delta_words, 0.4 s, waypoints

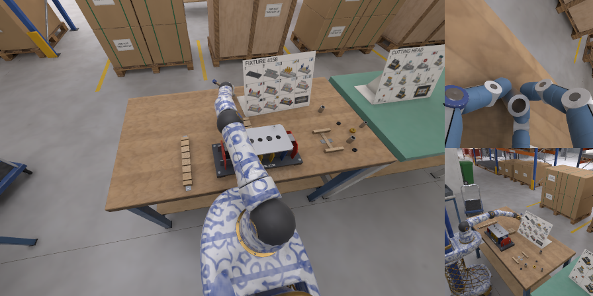R 38 689 904, 8 63 77, 89 -39 23, 12, tips 0 -18 146, 9 5 143, -11 10 145. Base. Camera 714, 0 83 55, 100 0 0

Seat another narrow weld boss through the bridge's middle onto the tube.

R up 20 ccw 1 close 12t500512494i497497499m507487495 B500500500
